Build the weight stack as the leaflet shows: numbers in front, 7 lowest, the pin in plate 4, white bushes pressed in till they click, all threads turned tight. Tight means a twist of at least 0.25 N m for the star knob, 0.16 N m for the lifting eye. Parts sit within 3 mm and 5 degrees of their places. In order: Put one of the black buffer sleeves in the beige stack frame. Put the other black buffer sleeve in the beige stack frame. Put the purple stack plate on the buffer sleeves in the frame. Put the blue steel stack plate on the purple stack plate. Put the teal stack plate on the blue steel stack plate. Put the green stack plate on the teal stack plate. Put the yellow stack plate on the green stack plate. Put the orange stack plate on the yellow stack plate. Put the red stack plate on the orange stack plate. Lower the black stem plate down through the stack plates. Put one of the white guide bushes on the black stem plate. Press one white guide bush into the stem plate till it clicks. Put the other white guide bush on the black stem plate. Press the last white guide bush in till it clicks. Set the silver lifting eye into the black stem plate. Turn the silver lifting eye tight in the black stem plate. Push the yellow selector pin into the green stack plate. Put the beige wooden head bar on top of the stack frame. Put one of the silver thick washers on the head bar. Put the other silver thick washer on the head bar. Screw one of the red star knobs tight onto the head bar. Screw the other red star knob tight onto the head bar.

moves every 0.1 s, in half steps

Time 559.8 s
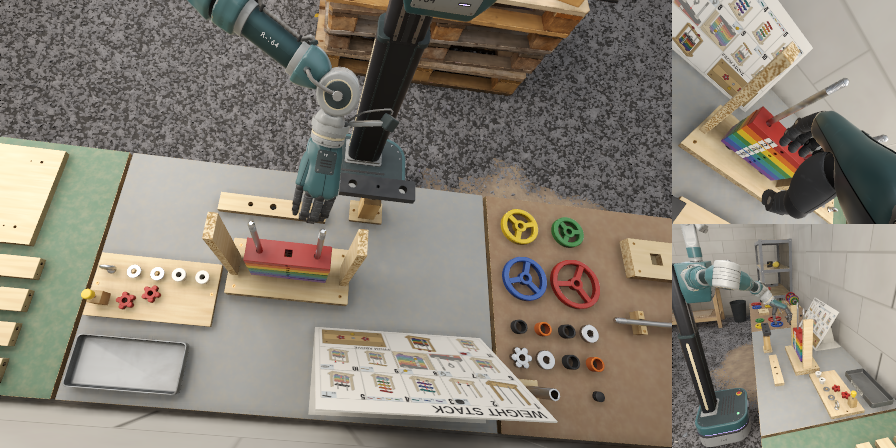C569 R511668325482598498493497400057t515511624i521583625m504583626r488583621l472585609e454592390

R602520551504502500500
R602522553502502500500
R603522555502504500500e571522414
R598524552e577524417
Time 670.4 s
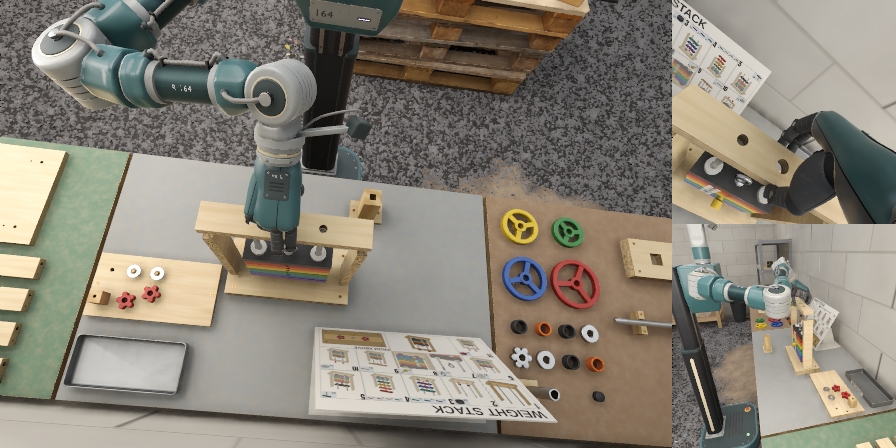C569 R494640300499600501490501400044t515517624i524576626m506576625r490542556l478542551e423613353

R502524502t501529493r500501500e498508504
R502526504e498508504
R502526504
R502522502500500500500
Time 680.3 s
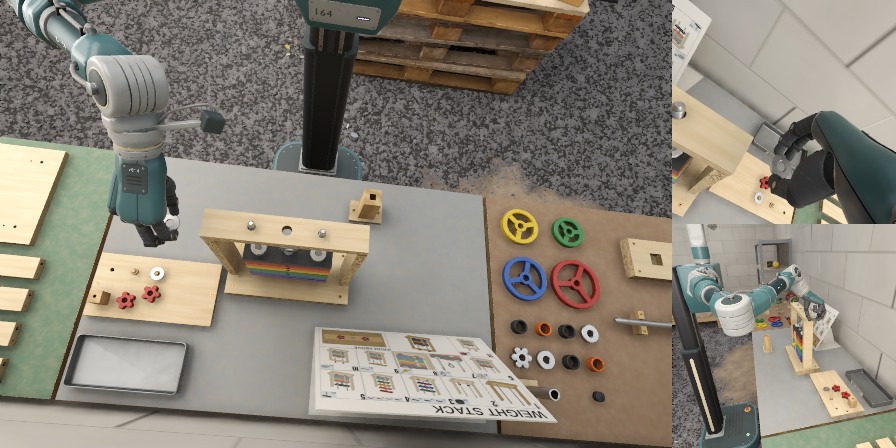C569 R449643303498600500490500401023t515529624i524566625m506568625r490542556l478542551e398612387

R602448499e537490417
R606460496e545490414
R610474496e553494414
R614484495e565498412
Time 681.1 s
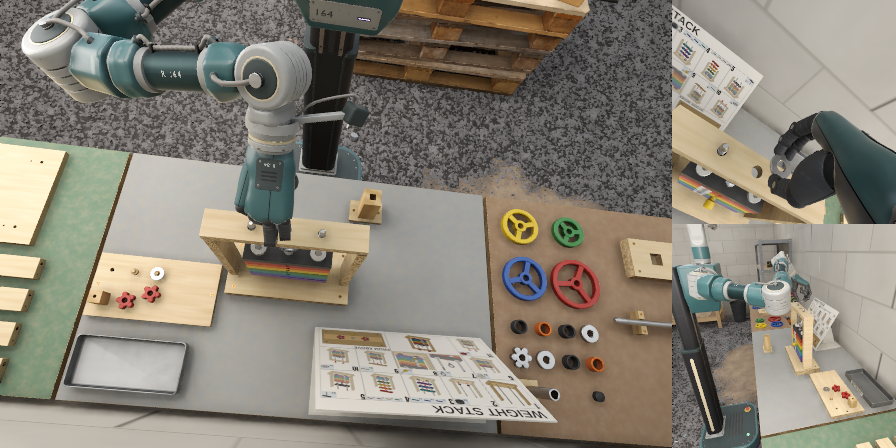C569 R492634300498600500490500401023t515529624i524566625m506568625r490542556l478542551e424609351

R594504495e569502452
R568512496e551504468
R538522500
R514522500
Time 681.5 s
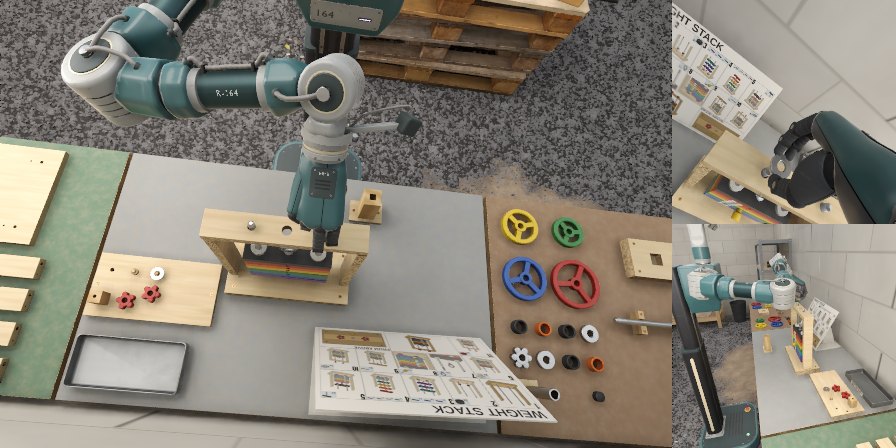C569 R510637299499600500490500401023t515529624i524566625m506568625r490542556l478542551e436610343

R504512502
hold
hold
R502504504
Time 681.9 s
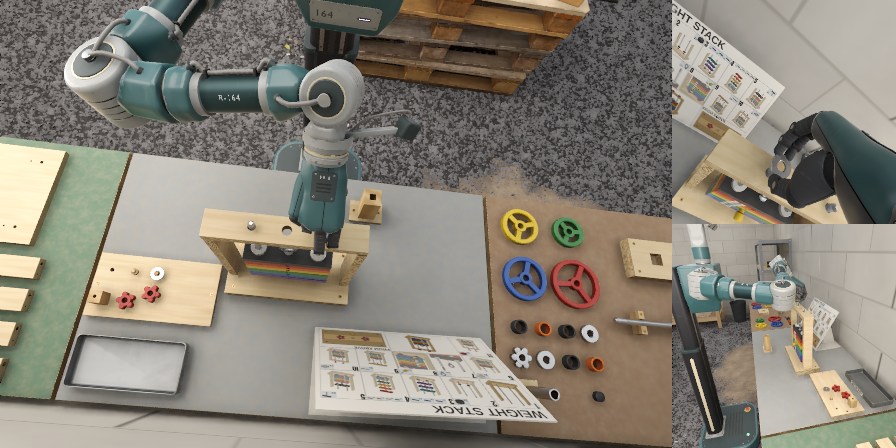C569 R510638299499600500490500401023t515529624i524566625m506568625r490542556l478542551e436611343

R500512504
R500516504
R500516504500500502500
R502514502
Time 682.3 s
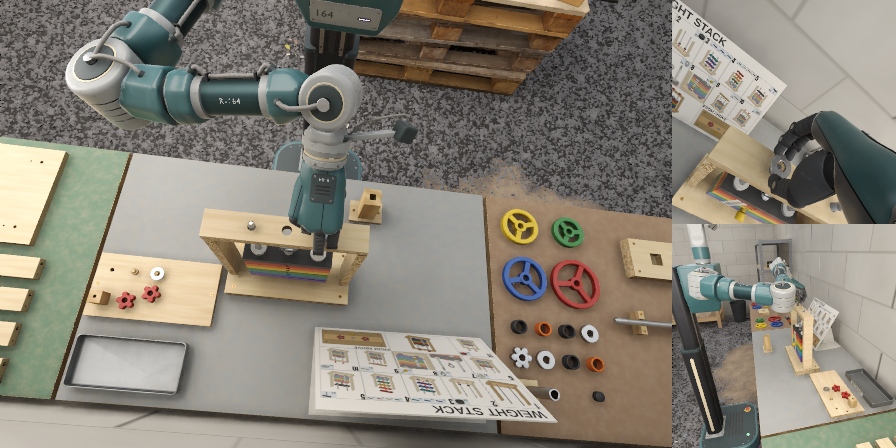C569 R510641299499600500490500401023t515529624i524566625m506568625r490542556l478542551e435613344

R502514502
R502514502
R502512502
R502506502
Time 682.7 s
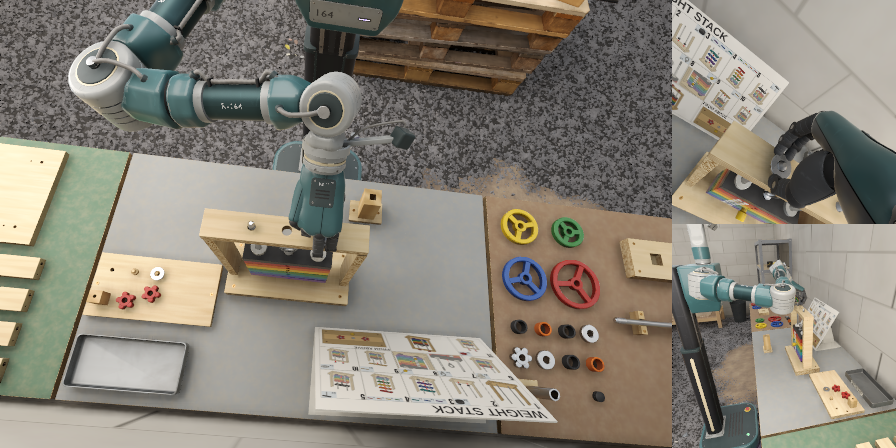C569 R510644299498600500490500401023t515529624i524566625m506568625r490542556l478542551e435614344

hold
hold
Rt500506499i499498500m500496499
Rt500501500i500500501m500499500
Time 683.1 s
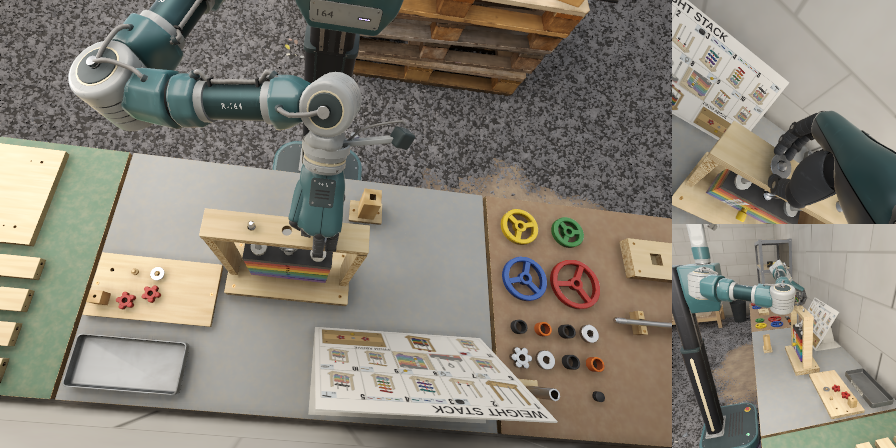C569 R510644299498600500490500401024t515528624i524566625m506568625r490542556l478542551e435614344

Rt500499500i500501500m500501500
Rt500498500i500501500m500502500
Rt500498500i500502500m500502500
Rt500497500i500503500m500503500
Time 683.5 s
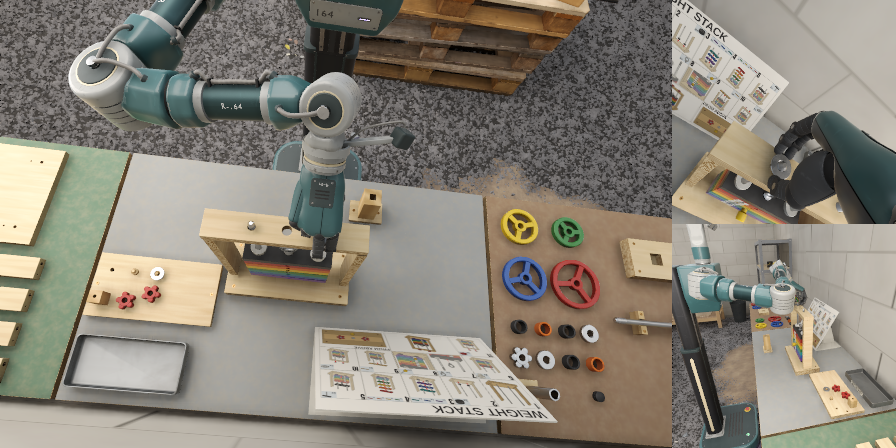C569 R510644299498600500490500401027t515527624i524568625m506570625r490542556l478542551e435614344

Rt500492500i500505500m500504500r500500503l500499503
Rt500491500m500504500r500499504
Rt500491500m500504500r501497505l501498506
Rt500497500r500499505l501499503
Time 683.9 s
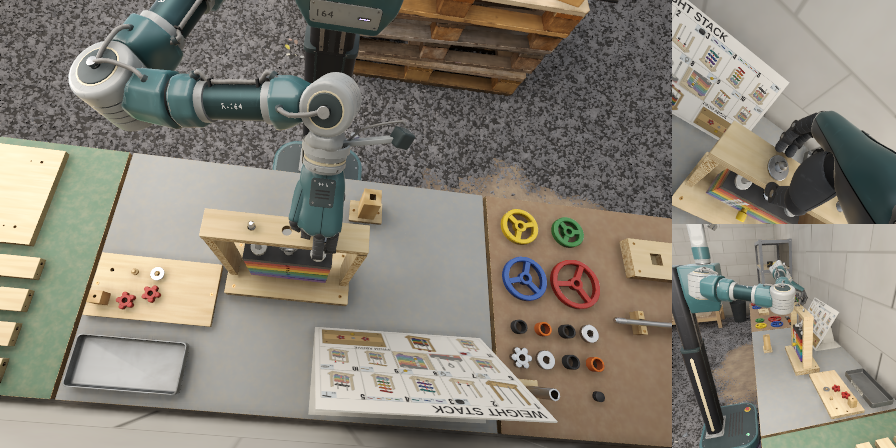C569 R510644299498600500490500401040t515518624i524572625m506574625r490540561l478540556e435615344

R502492502t500501500i500502500r500500504l500500503
R502472502m500502500r500501503l500500502
R484458502498496500500t500501500i500502500m500501500r500500502
R450458502498492500500m500499500r500500502
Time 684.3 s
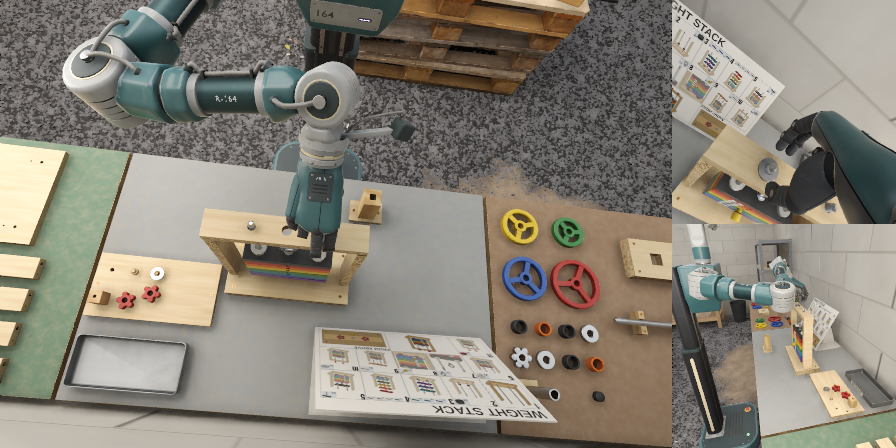C569 R507639299498600499492499400040t515520624i524574625m506576625r490540565l478540558e434612344

R417470499500490500500l500500501e423486549
R397480497500486500500r500500501e411490566
R391486496500484500500m500499500e412496576
R391490498500484500500l501499501e419500582
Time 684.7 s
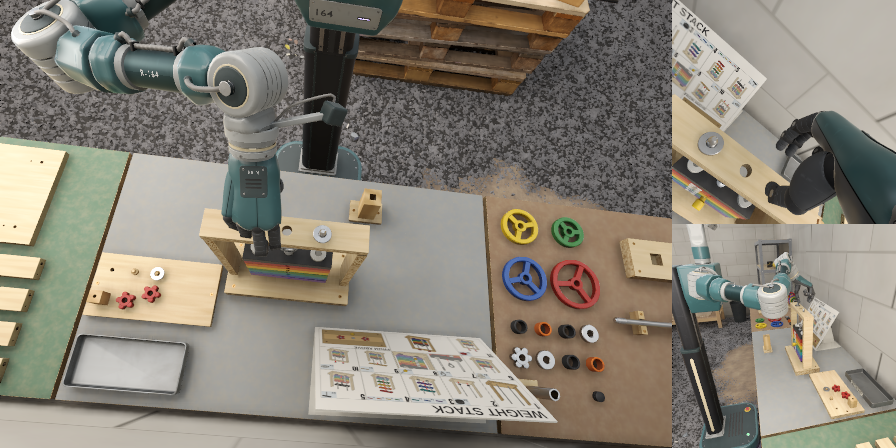C569 R485635298499600499502499400040t515520624i524574625m506575625r490540566l478540559e417610357

R393498496500484500500e427502585
R393508496500482500500e435506588
R395522498500478500500e444506589
R397538499498476500500e450508590
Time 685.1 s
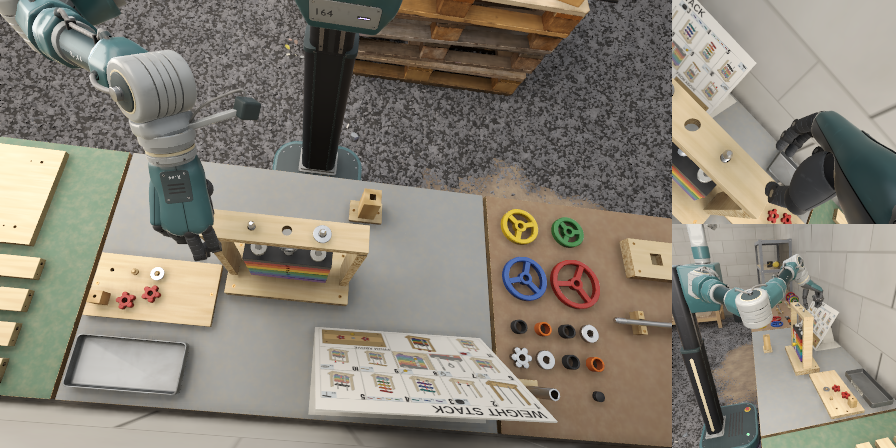C569 R462638297499600500517500401040t515520624i524574625m506574625r490540566l479539560e403611375

R407556500498474500500e461508581
R418572503500472500500
R430582504500470500500
R440590503498470500500
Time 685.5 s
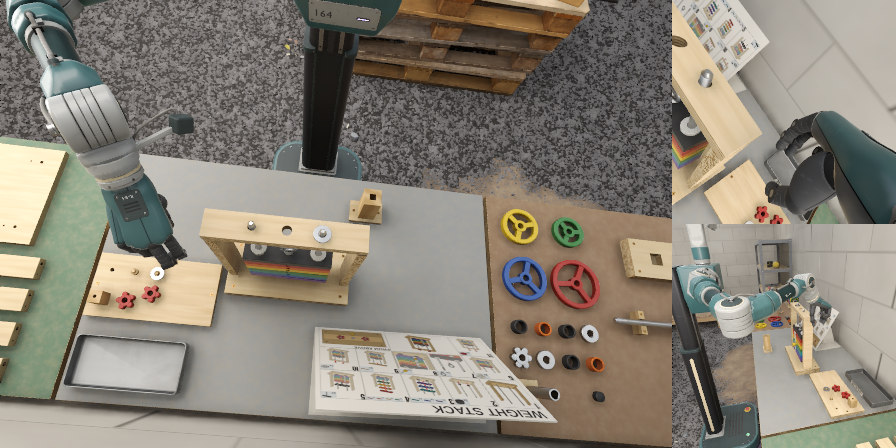C569 R444653298499600499537500407040t515520624i524574625m506574625r490540566l479539560e397613390

R444596504498470500500
R446598506500470500500
R448598506500470502500
R448598506498470502500
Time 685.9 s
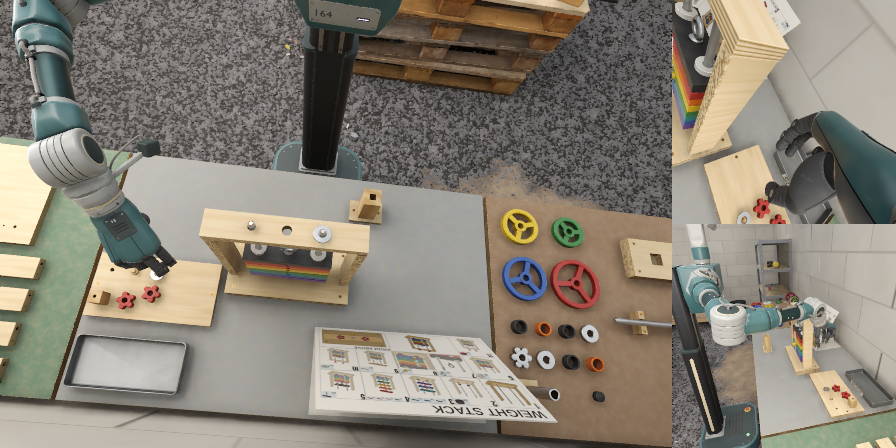C569 R432674299499600499557500418040t515520624i524574625m506574625r490540566l479539560e396618395

R448598506498470500500
R448598506498470500500
R450598504498470500500
R450598504498470502500e524546467
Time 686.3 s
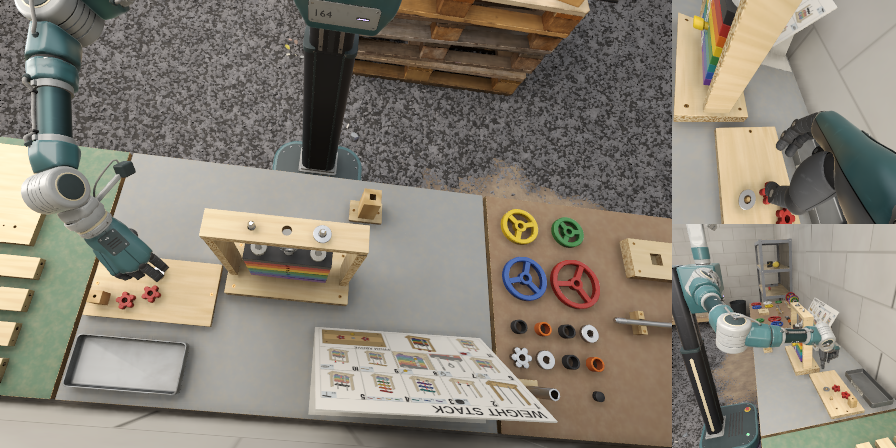C569 R422693299500600498571499430040t515520624i524574625m506574625r490540566l479539560e398626393

R456594505498474502500e526542467
R468586506498480502500
R482572504500488502500
R494552503500494502500
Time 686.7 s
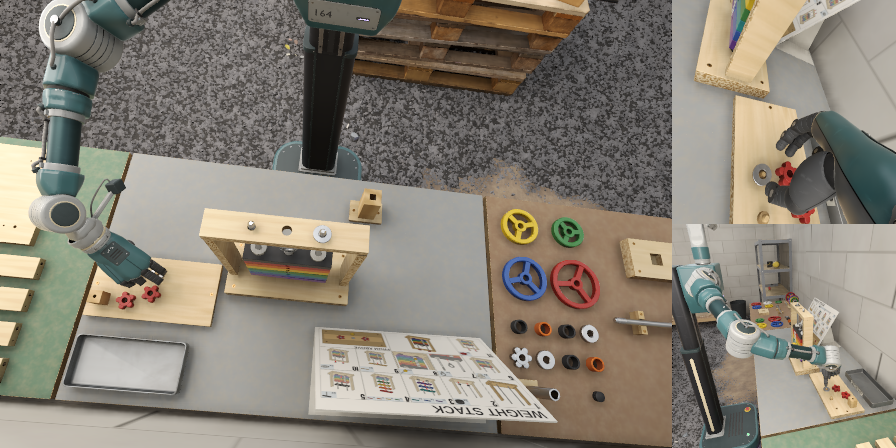C569 R415713300500600498581499441040t515520624i524574625m506574625r490540566l479539560e404634387

R498532502
R500512502
hold
hold
R502510502
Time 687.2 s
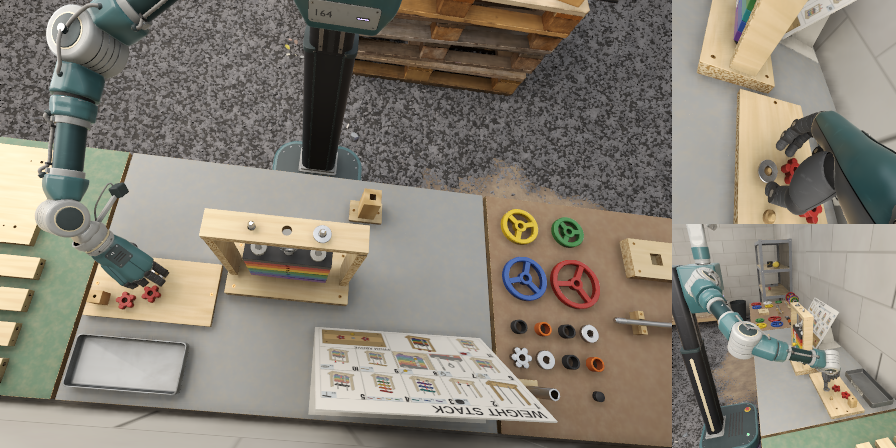C569 R414716300500600498581499442040t515520624i524574625m506574625r490540566l479539560e406637386

R504520500502500502500
R504526500
R504524500
R502524504
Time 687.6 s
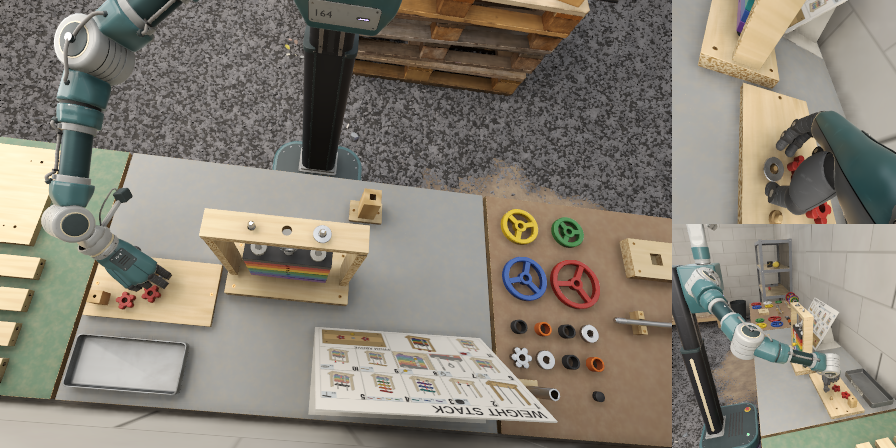C569 R414721300499600499581500442040t515520624i524574625m506574625r490540566l479539560e408639384

R502520504
R502510502
hold
R502498502
